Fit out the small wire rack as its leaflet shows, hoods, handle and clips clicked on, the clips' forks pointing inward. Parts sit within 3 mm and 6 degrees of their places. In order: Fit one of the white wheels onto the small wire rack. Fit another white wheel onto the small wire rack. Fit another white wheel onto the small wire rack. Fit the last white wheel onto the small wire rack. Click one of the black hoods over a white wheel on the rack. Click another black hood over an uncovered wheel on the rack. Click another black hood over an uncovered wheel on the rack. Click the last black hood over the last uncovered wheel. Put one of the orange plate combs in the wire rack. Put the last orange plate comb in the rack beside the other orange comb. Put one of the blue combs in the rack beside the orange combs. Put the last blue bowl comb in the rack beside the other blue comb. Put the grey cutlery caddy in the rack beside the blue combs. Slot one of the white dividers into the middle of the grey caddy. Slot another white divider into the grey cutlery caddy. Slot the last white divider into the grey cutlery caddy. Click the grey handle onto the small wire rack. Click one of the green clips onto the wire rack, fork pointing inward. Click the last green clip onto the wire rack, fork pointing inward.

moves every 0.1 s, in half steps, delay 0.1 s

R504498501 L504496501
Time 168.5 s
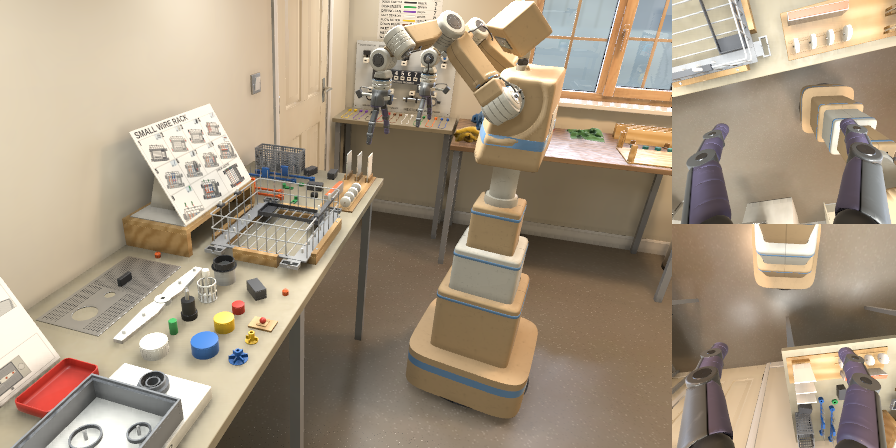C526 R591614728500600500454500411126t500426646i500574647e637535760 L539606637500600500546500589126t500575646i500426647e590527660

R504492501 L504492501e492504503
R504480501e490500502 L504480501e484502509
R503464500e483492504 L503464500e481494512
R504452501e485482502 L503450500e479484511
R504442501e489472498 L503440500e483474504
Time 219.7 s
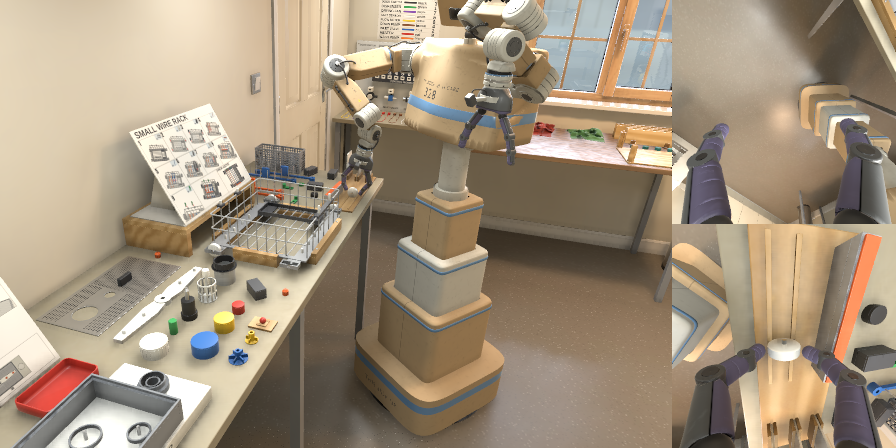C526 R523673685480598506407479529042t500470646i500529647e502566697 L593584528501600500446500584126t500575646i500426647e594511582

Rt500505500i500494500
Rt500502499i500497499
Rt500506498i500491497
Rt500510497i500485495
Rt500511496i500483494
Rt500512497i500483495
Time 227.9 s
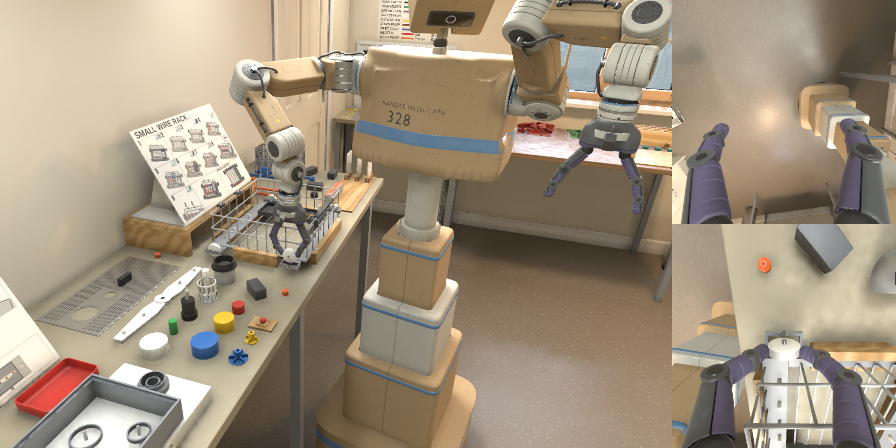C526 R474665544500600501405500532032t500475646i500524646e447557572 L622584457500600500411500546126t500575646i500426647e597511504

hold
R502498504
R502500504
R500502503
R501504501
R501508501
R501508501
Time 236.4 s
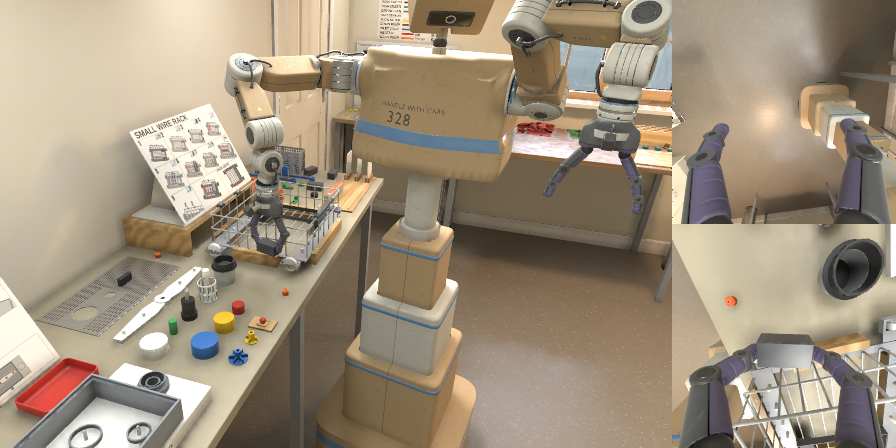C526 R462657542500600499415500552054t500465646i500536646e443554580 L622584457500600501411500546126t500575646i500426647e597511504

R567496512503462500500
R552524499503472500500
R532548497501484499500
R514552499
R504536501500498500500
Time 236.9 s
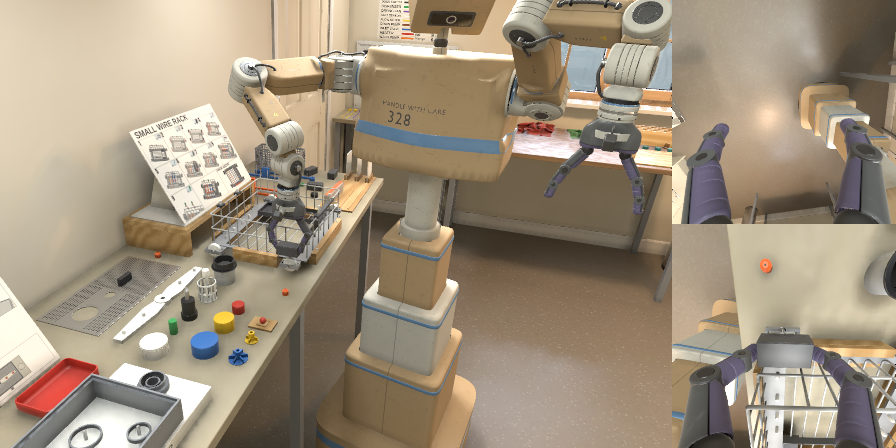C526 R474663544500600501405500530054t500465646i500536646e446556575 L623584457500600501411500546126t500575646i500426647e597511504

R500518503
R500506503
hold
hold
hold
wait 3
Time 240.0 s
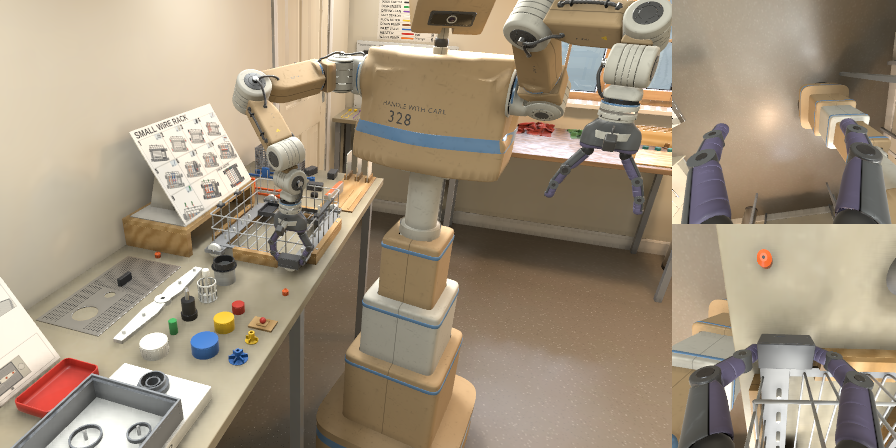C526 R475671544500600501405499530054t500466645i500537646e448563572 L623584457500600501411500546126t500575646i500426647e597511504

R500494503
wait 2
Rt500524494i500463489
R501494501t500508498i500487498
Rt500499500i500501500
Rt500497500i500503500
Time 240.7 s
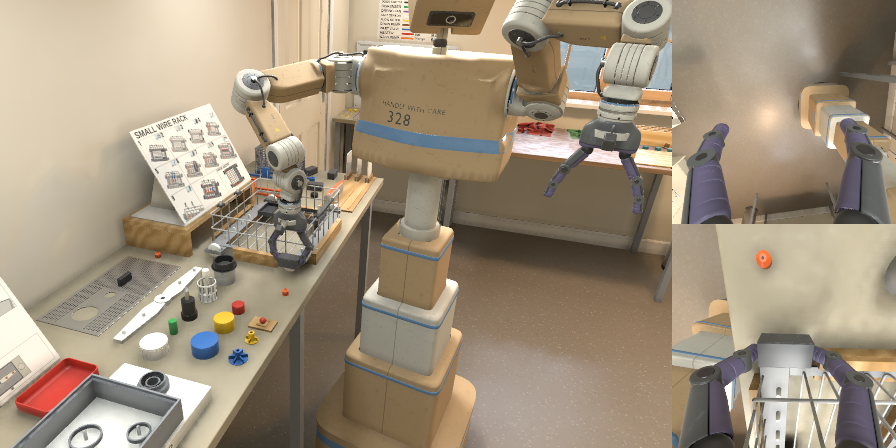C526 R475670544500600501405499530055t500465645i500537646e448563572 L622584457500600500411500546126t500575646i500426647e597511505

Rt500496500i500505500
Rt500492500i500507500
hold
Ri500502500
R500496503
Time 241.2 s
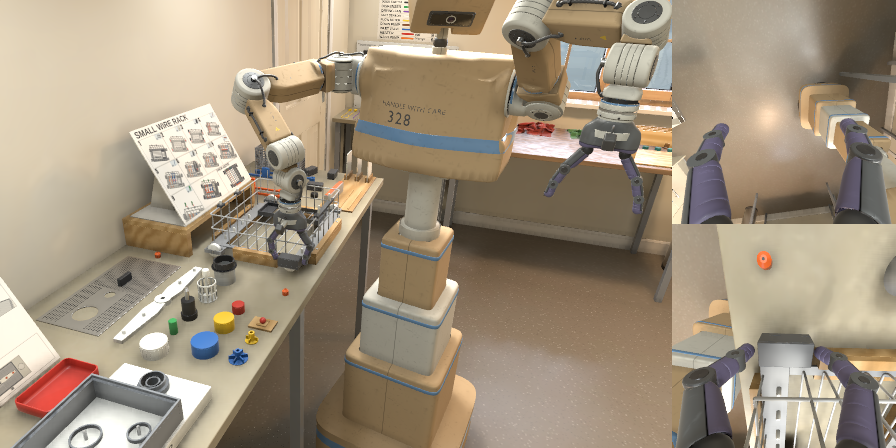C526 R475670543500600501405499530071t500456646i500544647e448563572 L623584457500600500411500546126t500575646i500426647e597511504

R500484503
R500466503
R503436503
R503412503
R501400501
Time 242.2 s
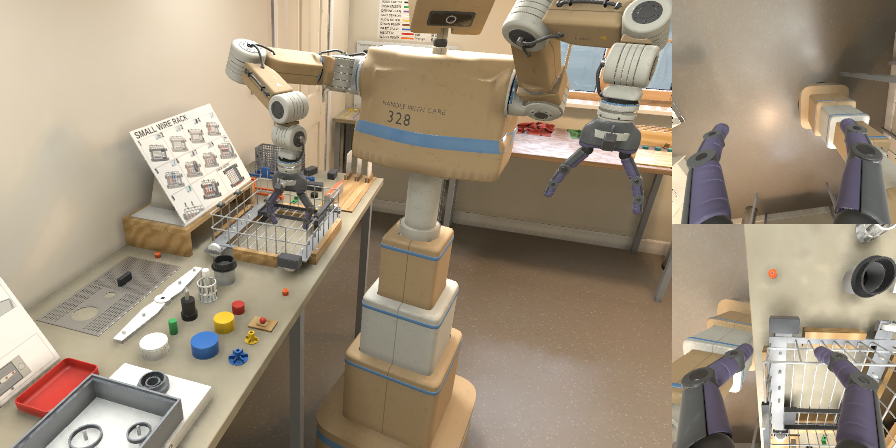C526 R475642544500600501405499530072t500456645i500544647e445545578 L623584457500600500411500546126t500575646i500426647e597511504

hold
hold
hold
B497498495
B492495485
B486491474
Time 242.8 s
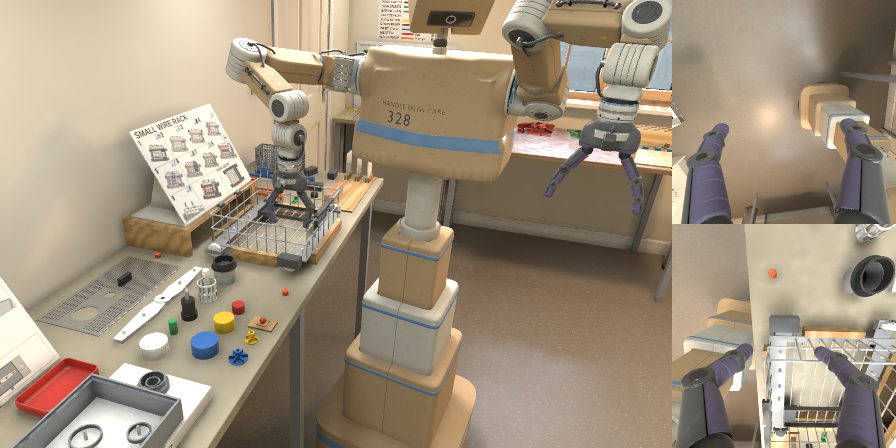C526 R475642544500600501405499531072t500456645i500544647e445544579 L622584457500600501412500547126t500575646i500426647e596511505

B479487463
B473483454
B469480445
B464478436
B461477430
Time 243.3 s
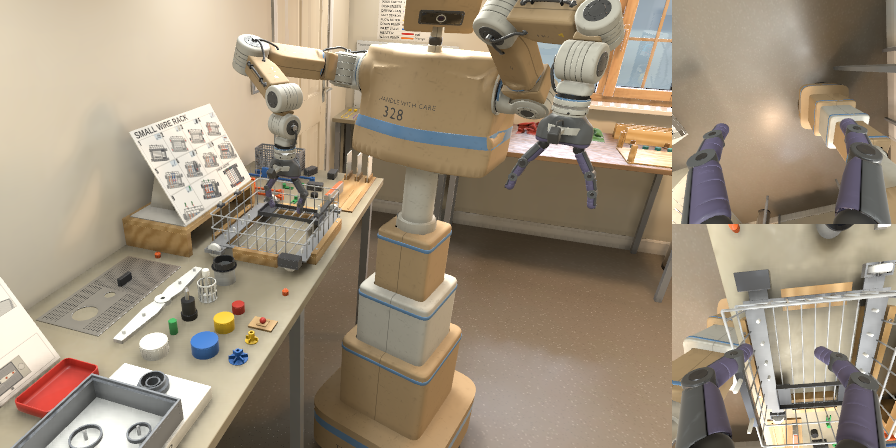C526 R469642572500600501410499544072t500456645i500544647e444544611 L602584465500600500419500559126t500575646i500426647e583511516

B457474424
B454473421
B453472418
B452472417
B453473419
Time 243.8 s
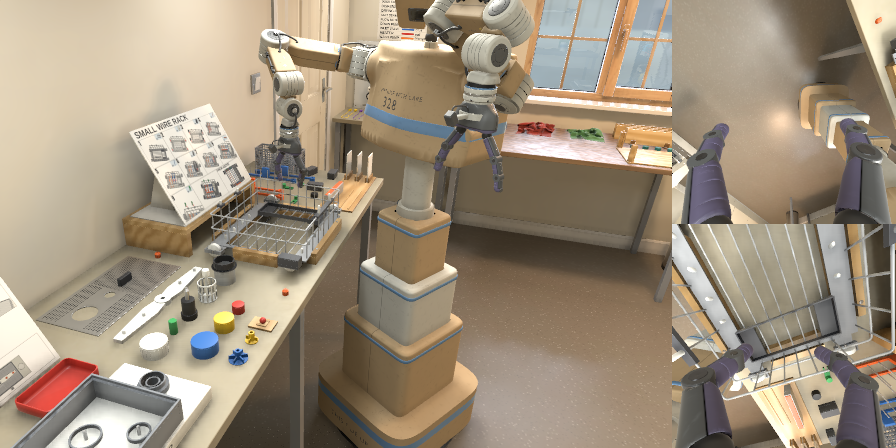C526 R469642627500600501426499567072t500456645i500544647e456544671 L568584488501600500438500579126t500575646i500426647e564511541

B454474420
B456474422
R504496501 B461476431
B463477435
B467480443
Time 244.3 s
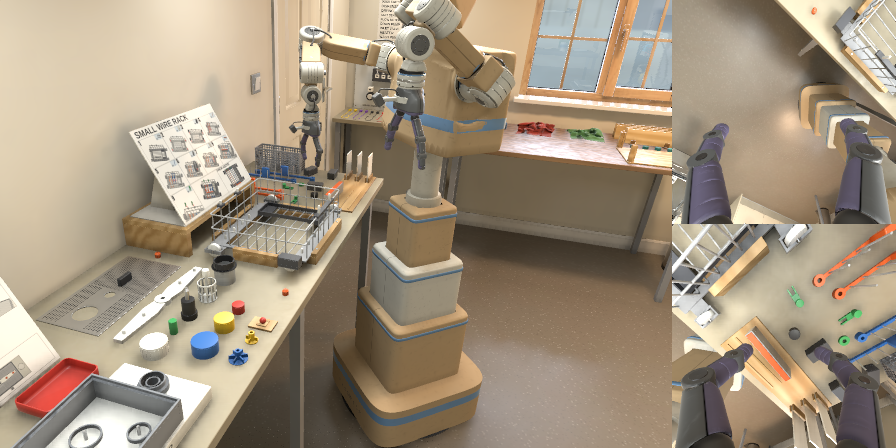C526 R484642681500600501447499585072t500456645i500544647e483544726 L541584519501600500462500593126t500575646i500426647e552511571

B473484452
B479487462
B485490473
B491494484
hold
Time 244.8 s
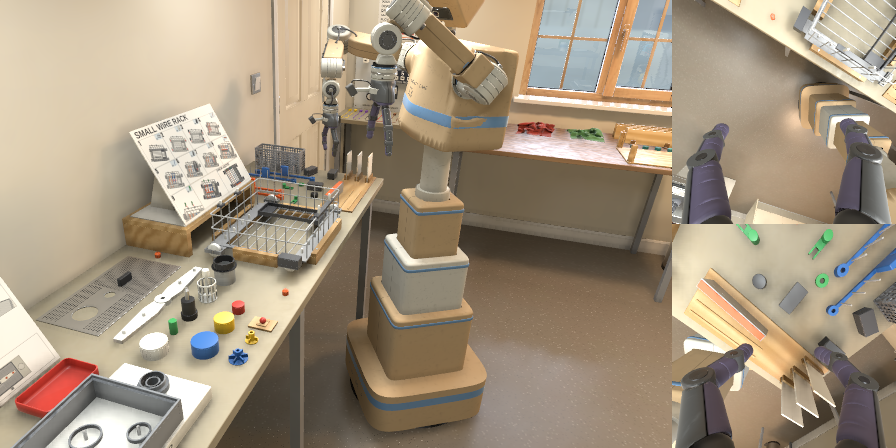C526 R499642709501600501461499592072t500456645i500544647e506544753 L530584540501600500478500598126t500575646i500426647e549511590

hold
hold
hold
hold
hold
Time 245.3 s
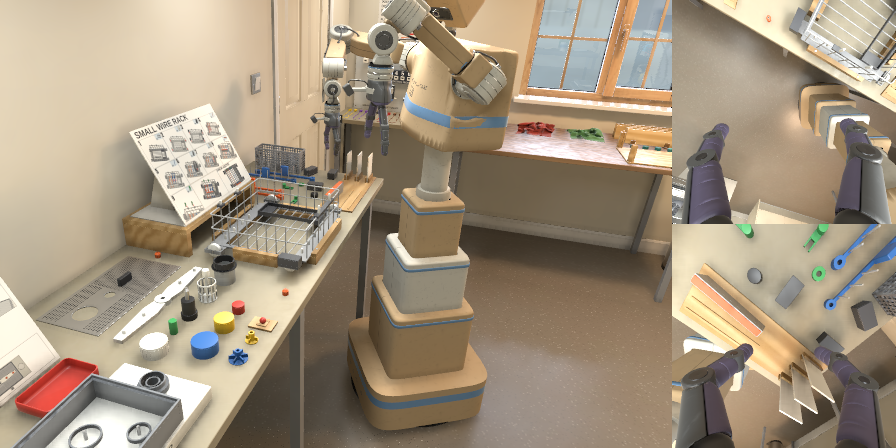C526 R501642711501600501462499593072t500456645i500544647e508544755 L528584542501600500479500598126t500575646i500426647e549511592

hold
hold
hold
R503504508500504500500
R502510518500510500500
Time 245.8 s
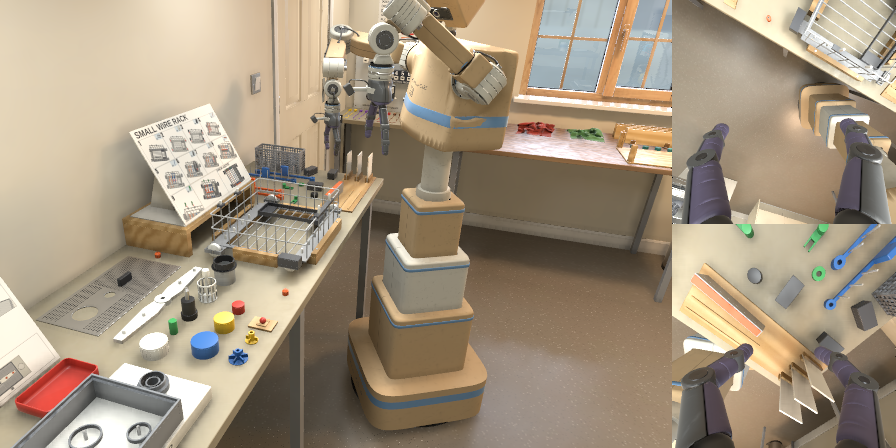C526 R501642711501600501462499593072t500456645i500544647e508544755 L529584542501600500479500598126t500575646i500426647e549511592

R503524535500520500500
R504536549499528501500
R506544559499532501500
R505544561499534501500
R505546563500536500500
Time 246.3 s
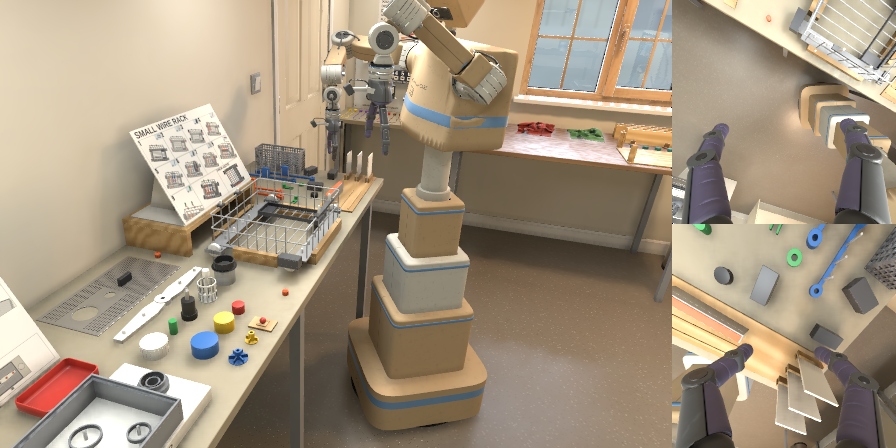C526 R501650722501600500483500599072t500456645i500544647e511550764 L529584542501600500479500598126t500575646i500426647e549511591

R505546563500536500500
R505548563500536503500
R505550563500536503500
R504548555500530503500
R502542542499522501500
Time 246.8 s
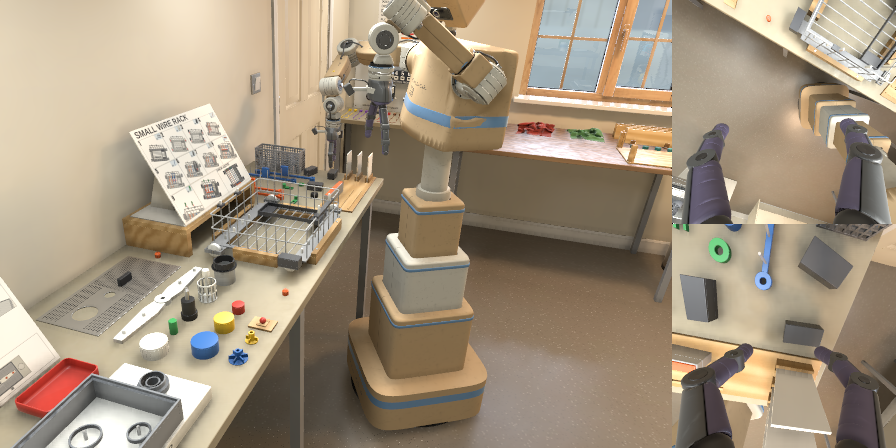C526 R502664738500600500515500599072t500456645i500544647e518558776 L529584542501600500479500598126t500575646i500426647e549511591

R503532527500514500500
R502518513500508500500
R503508503
hold
hold
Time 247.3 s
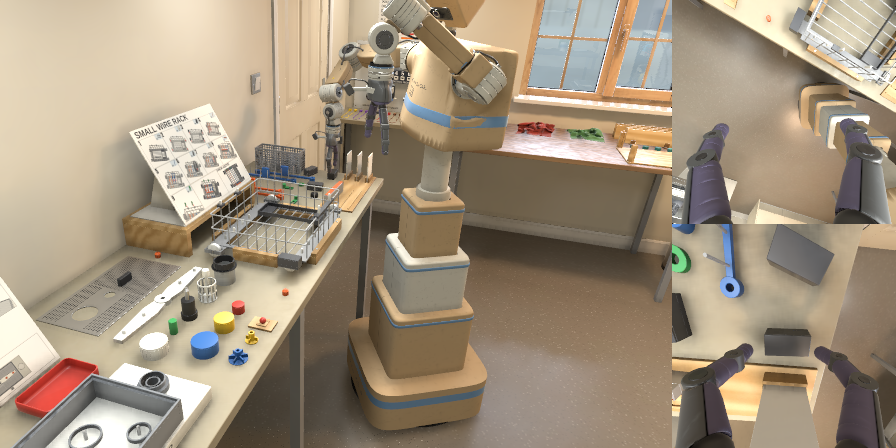C526 R502670743501600500525500597072t500456645i500544647e520563779 L529584542501600500479500598126t500575646i500426647e549511591

R503498500
hold
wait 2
R503500500
R506506503501498501500
R507514507
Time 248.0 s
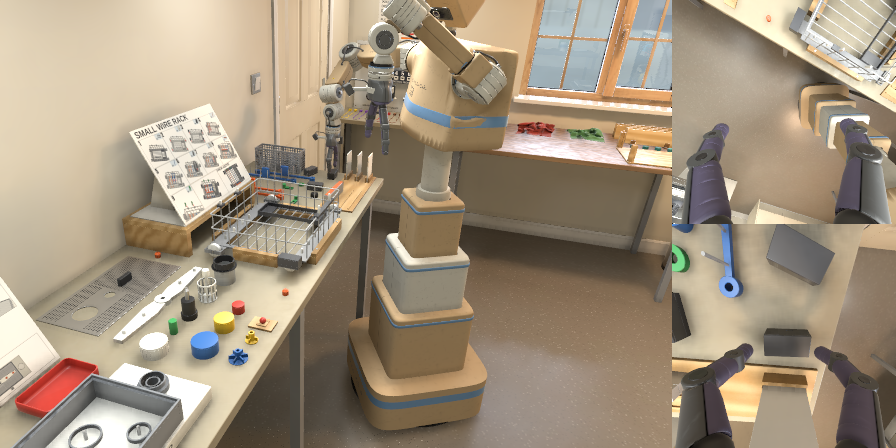C526 R502671744500600500524500597072t500456645i500544647e520563779 L529584542501600500479500598126t500575646i500426647e549511591

R504522504
R503524500
R504520498
R503512500
hold
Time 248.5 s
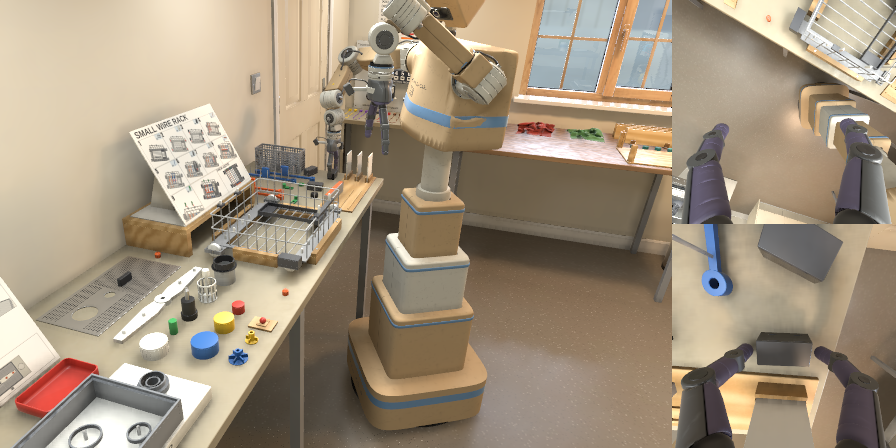C526 R503677744500600500524500597072t500456645i500544647e520566777 L529584542501600500479500598126t500575646i500426647e549511591

R501498499
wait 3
Rt500506500i500495500
hold
Ri500495500
Rt500505500i500495500
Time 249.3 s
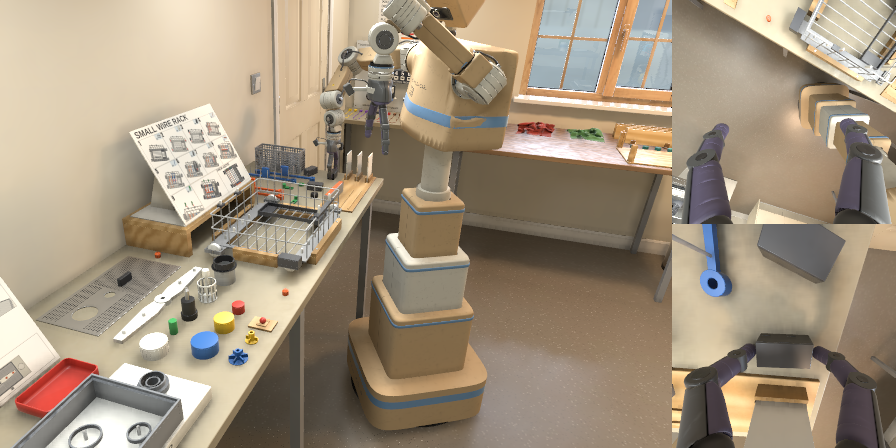C526 R502677744500600500524500597063t500460646i500540647e520567777 L529584542501600500479500598126t500575646i500426647e549511591

Rt500505500i500495500
Ri500495500
Ri500494499
Rt500515497i500477495
Rt500526493i500461487
Rt500531490i500455483
Rt500532490i500455482
Ri500455482
R503492500
R501482499
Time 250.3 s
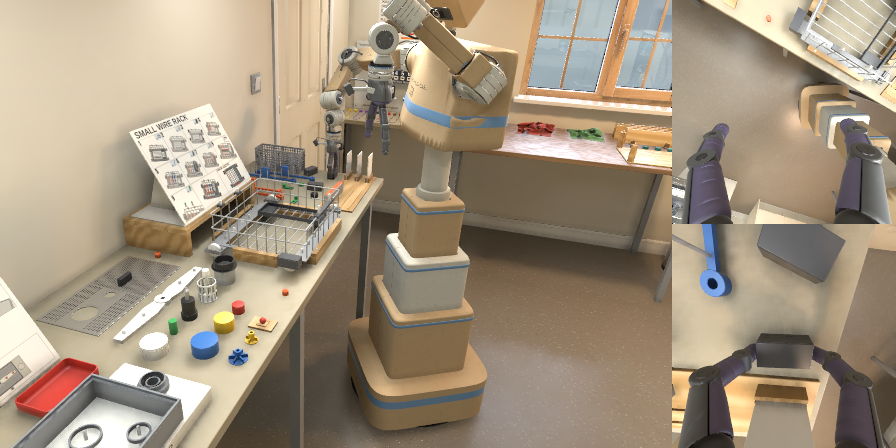C526 R502677744500600500524500597054t500465645i500536646e520567777 L529584542501600500479500598126t500575646i500426647e549511591

R496464496500496500500
R483440492500488500500
R471422487500482500500
R462412485500478500500
R457406483500474500500
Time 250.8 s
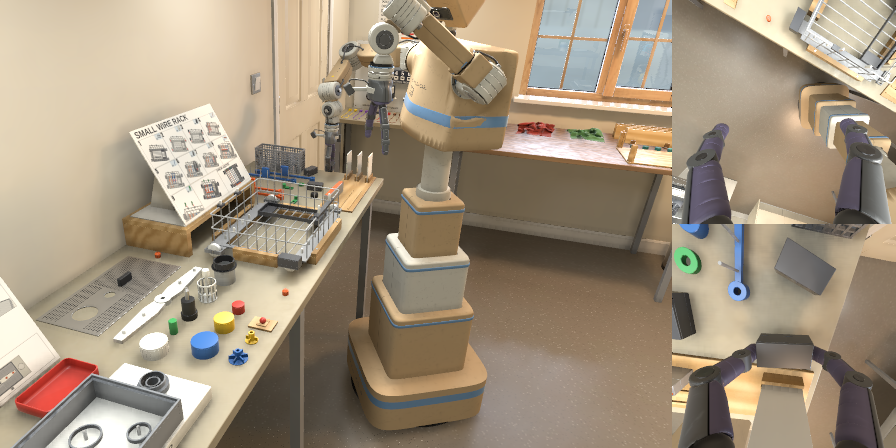C526 R499666743500600500517500599054t500465645i500536646e520561779 L529584542501600500479500598126t500575646i500426647e549511591

R454408483501472499500
R451410480503470500500
R455416481501472501500
R462426485500476500500
R474448490501484499500
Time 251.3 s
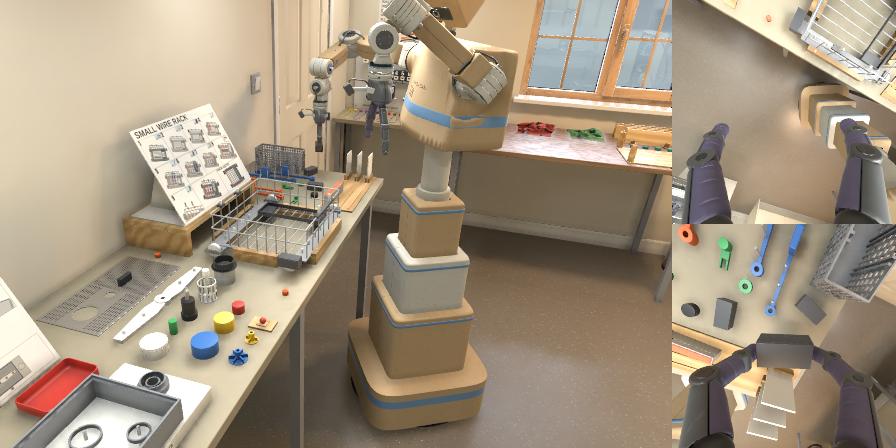C526 R486644739499600500492500600054t500465646i500536646e518549775 L529584542501600500479500598126t500575646i500426647e549511592

R487470494501492499500
R496484496500496500500
R501494499
hold
hold
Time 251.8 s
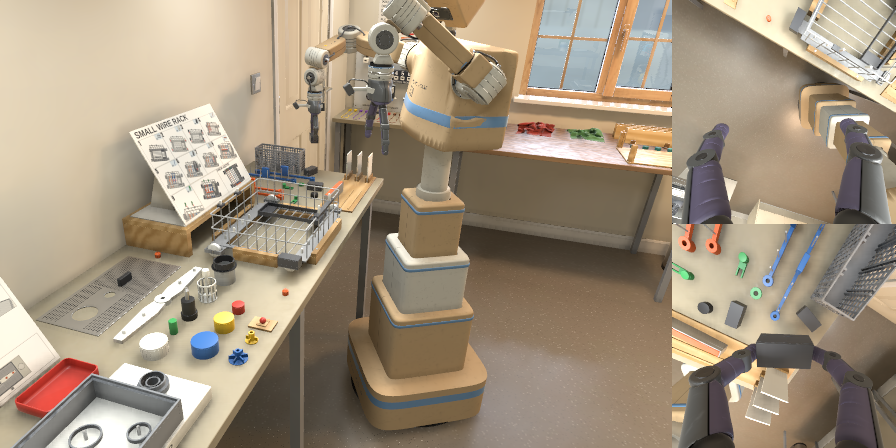C526 R482636737500600500484500599054t500465645i500536646e517545773 L529584542501600500479500598126t500575646i500426647e549511592

B501500501
B504502506
B509505514
B515508523
B521512532
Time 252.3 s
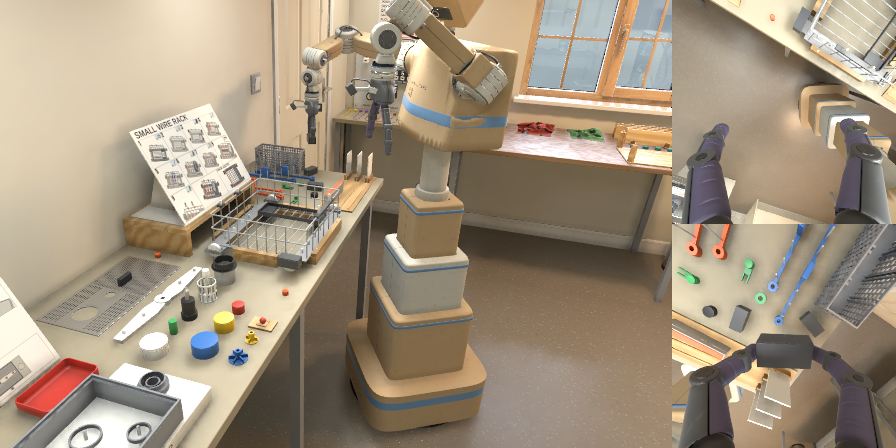C526 R478636733500600500481500598054t500465646i500536646e513545770 L530584539501600500476500597126t500575646i500426647e548511589

B526515540
B530517547
B534519553
B537522558
B540524562
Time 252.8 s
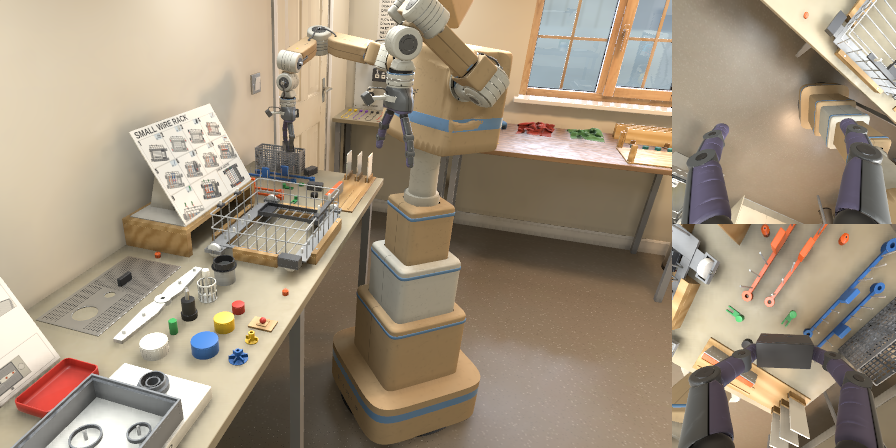C526 R456636700500600500465500594054t500465646i500536646e487545745 L539584517501600500461500592126t500575646i500426647e549511572

B541524564
B542525566
B541525565
B542525566
B541524564
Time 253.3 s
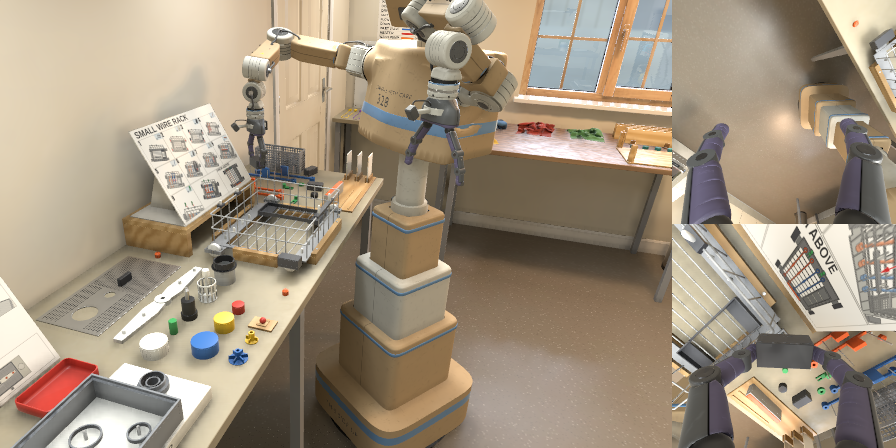C526 R435636649500600500444500583054t500465646i500536646e455545700 L558584490501600500441500580126t500575646i500426647e554511546

B538522559
B536521555
B532519550
B527516542
B523513536
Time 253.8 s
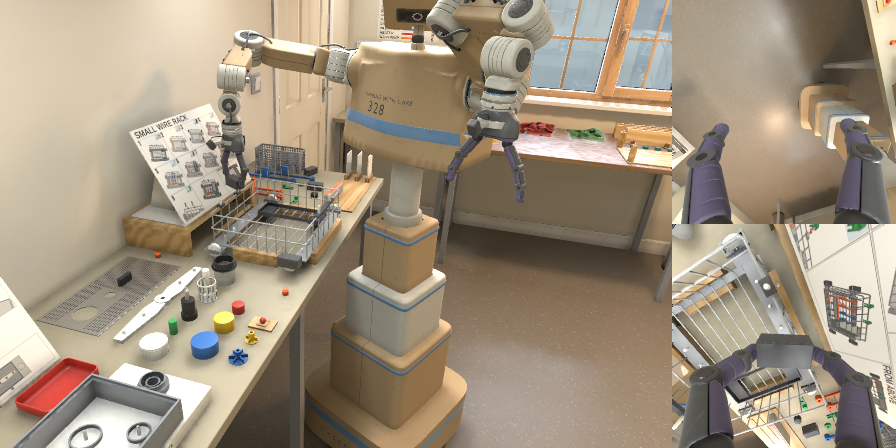C526 R426636601500600500429500570054t500465646i500536646e435545654 L578584470500600500426500567126t500575646i500426647e564511524

B517510527
B511506518
B506503509
hold
hold
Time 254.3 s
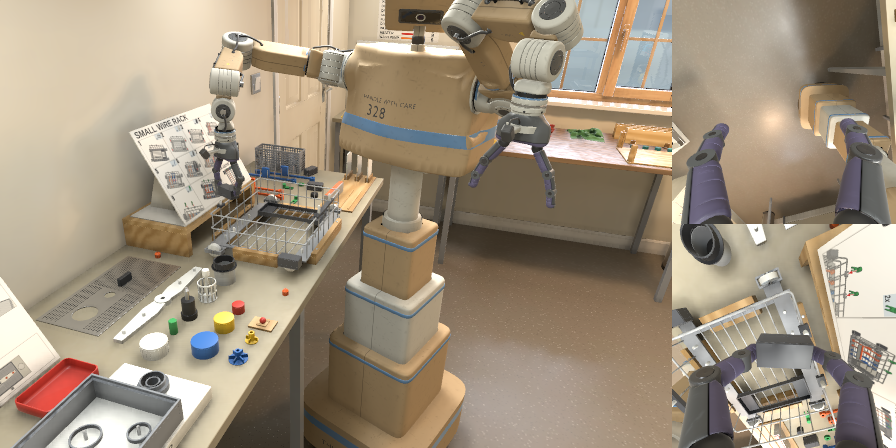C526 R426636584500600500424500565054t500465646i500536646e429545634 L587584464500600500421500561126t500575646i500426647e570511516

hold
hold
hold
hold
hold
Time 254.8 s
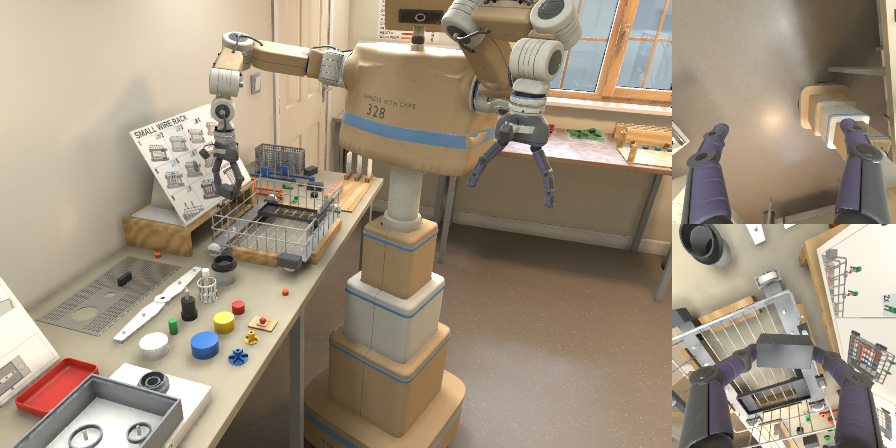C526 R426636585500600500424500565054t500465646i500536646e429545634 L587584464501600500421500561126t500575646i500426647e570511515

hold
R500496492500494500500
R494496476500488500500
R489496455500478500500
R482494439499468501500
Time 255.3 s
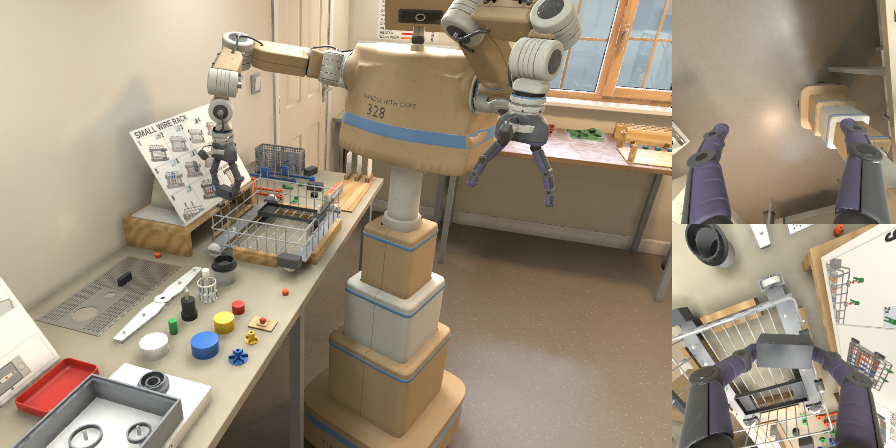C526 R424636581500600500420500561054t500465646i500536646e430545631 L587584465501600500421500562126t500575646i500426647e570511515

R481500429499462501500
R480510426499462501500
R482532436499466501500
R487558451499474501500
R493582472500484503500
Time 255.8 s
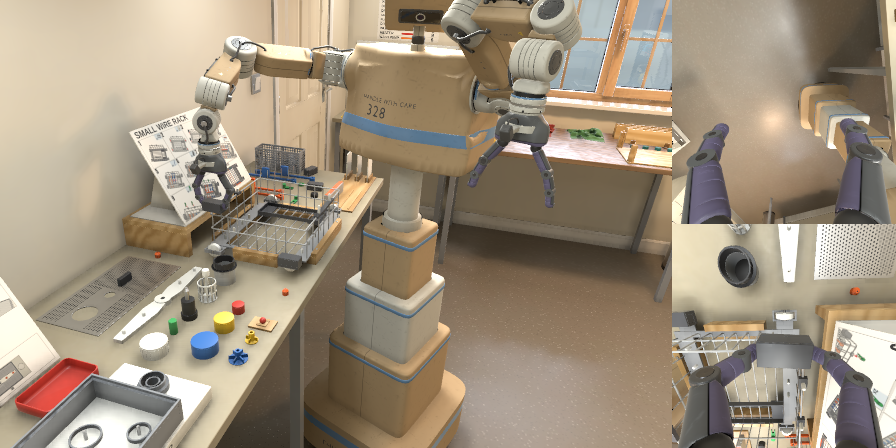C526 R419641564500600500406500533054t500465646i500536646e434546613 L587584464501600500421500562126t500575646i500426647e570511515

R498596490
R501594501499500501500
R502576504
R502554504
R502530504
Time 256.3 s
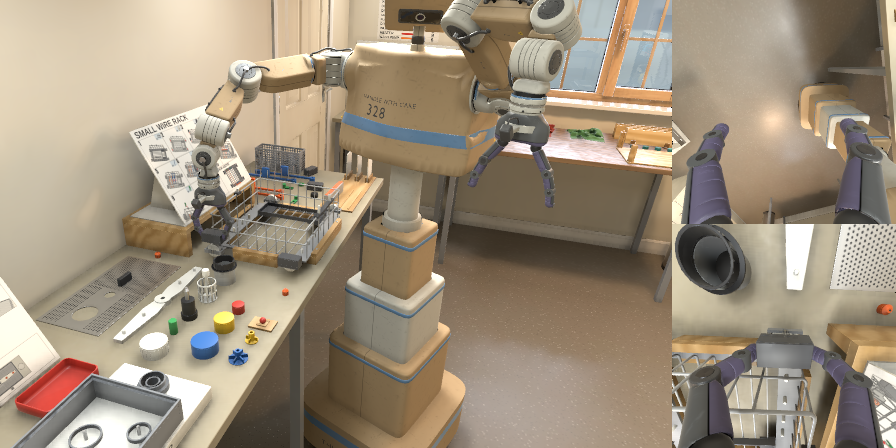C526 R418663561500600501404500529054t500465646i500536646e439562603 L587584464500600500421500562126t500575646i500426647e570511516

R503512503
R503504503
hold
hold
R503496503
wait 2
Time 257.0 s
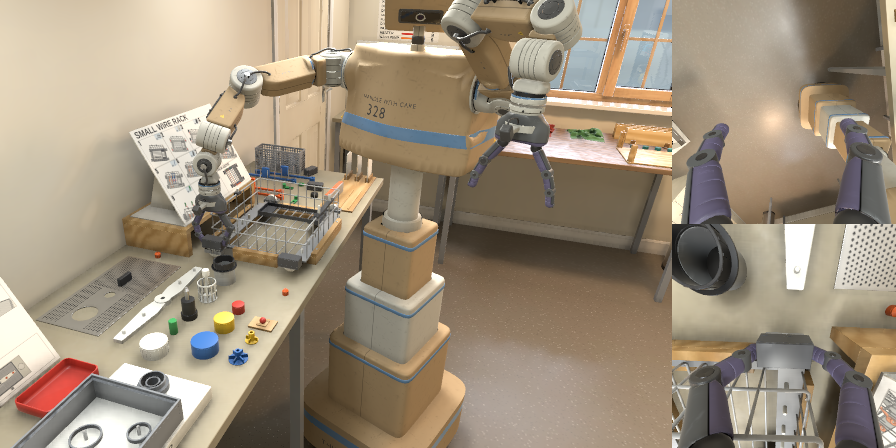C526 R418667561499600500404500529054t500465646i500536646e440565602 L587584464500600500421500562126t500575646i500426647e570511515

hold
R502496504500500497500
R502498504501502496500
R502500504
R504502504
R504504504
R503506503
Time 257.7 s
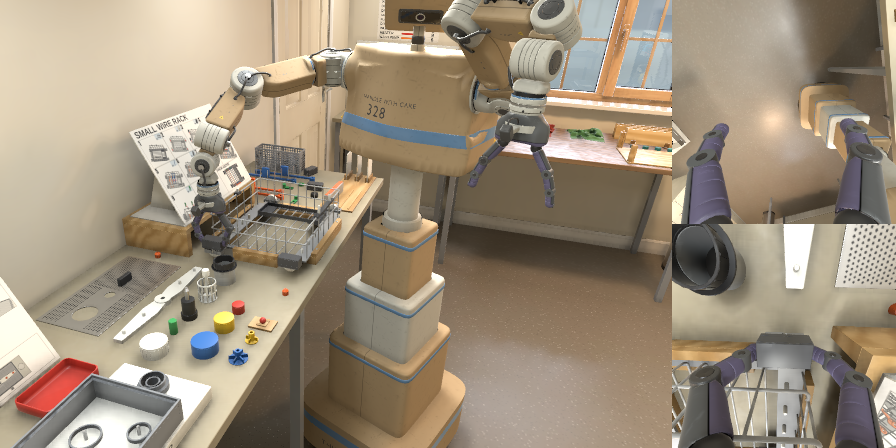C526 R418667561501600501405501530054t500465646i500536646e440566602 L587584464500600500421500562126t500575646i500426647e570511515

R503506503
R503506503
R503506503
R503504503
hold
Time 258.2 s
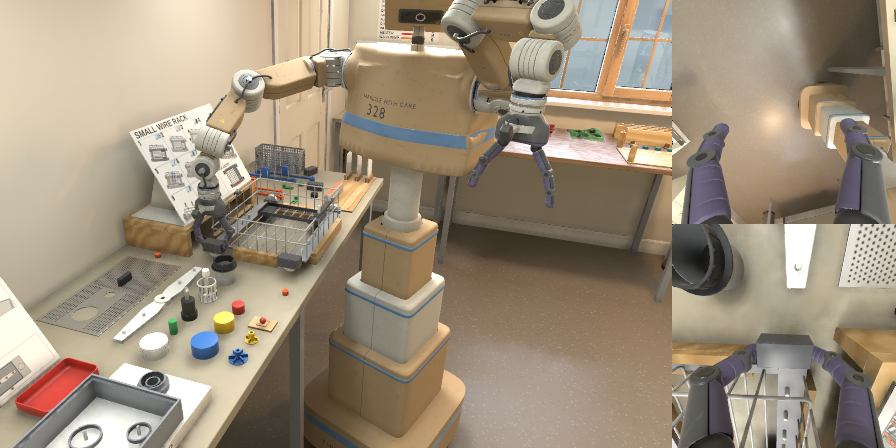C526 R418670561502600501405501530054t500465646i500536646e441568601 L587584464500600500421500562126t500575646i500426647e570511515

hold
R502500504
R502504504
R502510504
R502514504
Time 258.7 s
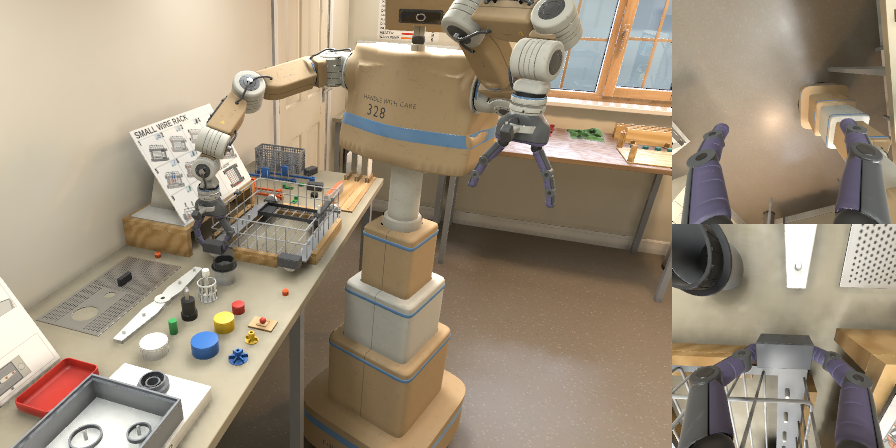C526 R418670561501600500405501530054t500465645i500535646e441568601 L587584464500600500421500562126t500575646i500426647e570511515

R502518504
hold
R503512503
R503504503
R503498503
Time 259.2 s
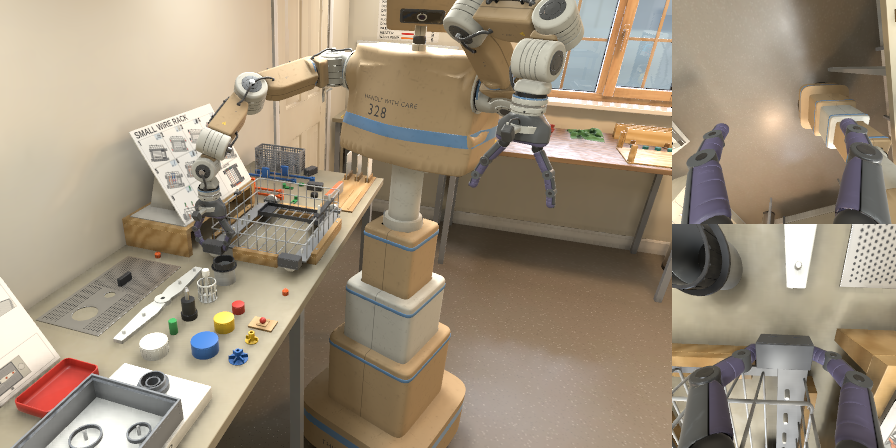C526 R418671561501600501405501530054t500465645i500535646e442569600 L587584464500600500421500562126t500575646i500426647e570511515

R503494503
R503492503
hold
hold
hold
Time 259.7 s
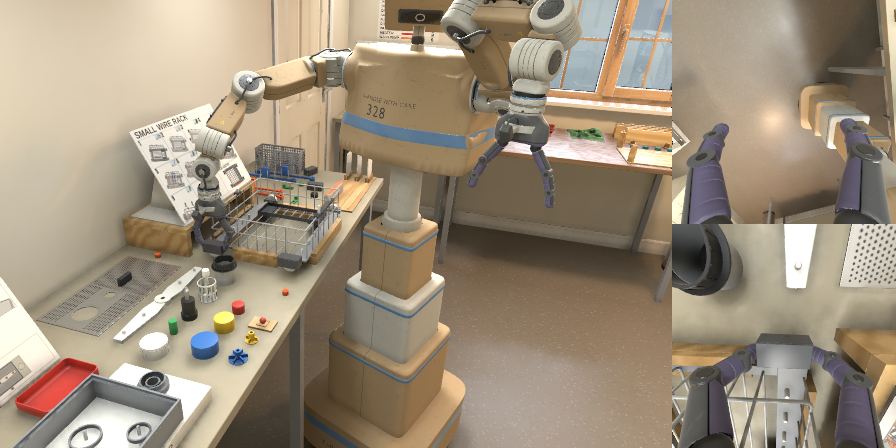C526 R418670561501600501405501530054t500465646i500535646e441568601 L586584464501600500421500562126t500575646i500426647e570511515

Rt500529491i500459485
Rt500514497i500480496
Rt500499500i500500501
Rt500497500i500502500
Rt500496500i500504500
Rt500493500i500507500
Ri500507500
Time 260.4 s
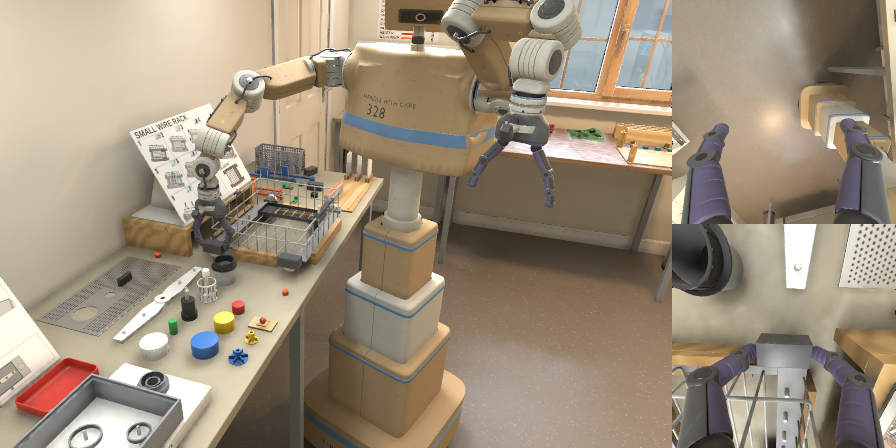C526 R418670561501600500405501530061t500461646i500539646e441568601 L587584464500600500421500562126t500575646i500426647e570511515

Rt500496500i500504500
hold
R503488505
R503474505
R503448503
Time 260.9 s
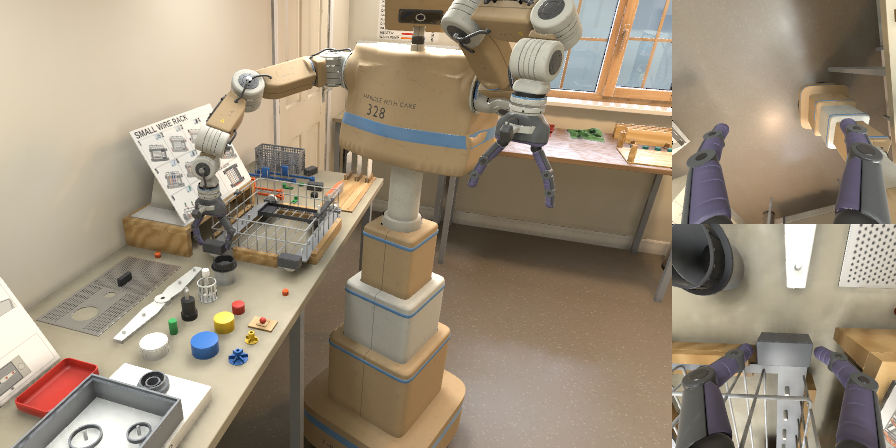C526 R418669561501600501405501530071t500456646i500544647e441568601 L587584464500600500421500562126t500575646i500426647e570511515

R503424503
R502404507500502500500
R501396517500506500500
R499398534501512499500
R497406551501520499500
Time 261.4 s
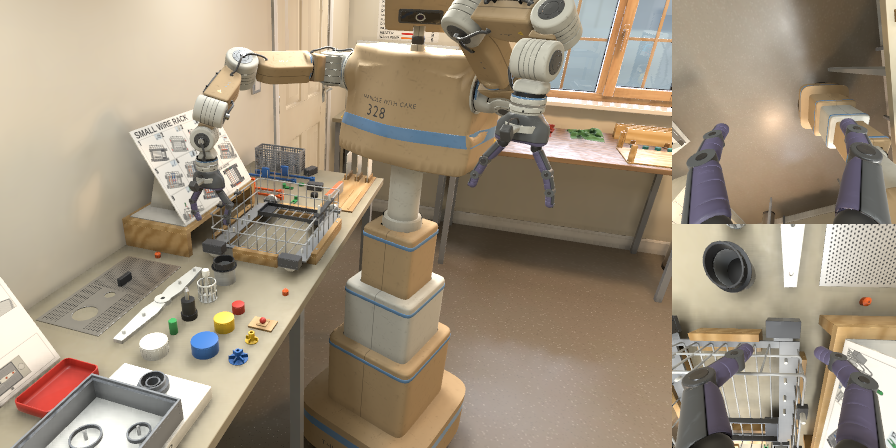C526 R418647563501600500405501532071t500456646i500544647e436554608 L587584464500600500421500562126t500575646i500426647e570511515

R494422567501528499500
R492434578501534499500
R491446585501536499500
R492456587501538499500
R492464587501538499500
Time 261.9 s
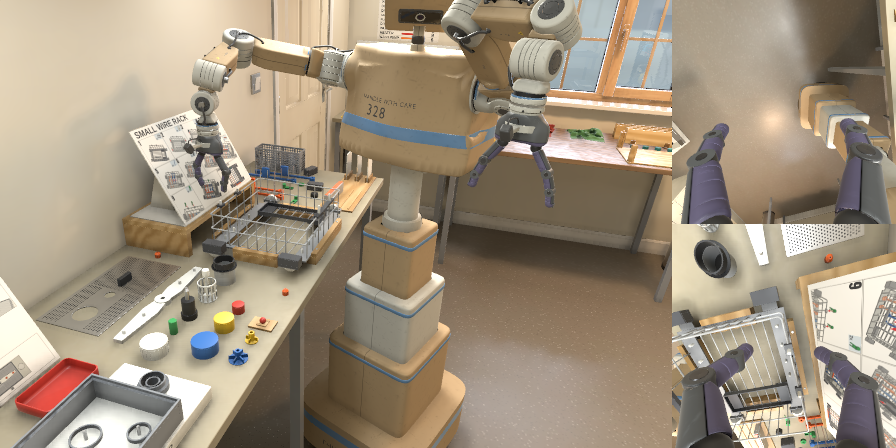C526 R415630581500600499417501556071t500456646i500544647e430542628 L587584465500600500421500562126t500575646i500426647e570511515

R491464585503538500500
R492464581503536500500
R492466578501534499500
R495472565501528499500
R497480545503520500500
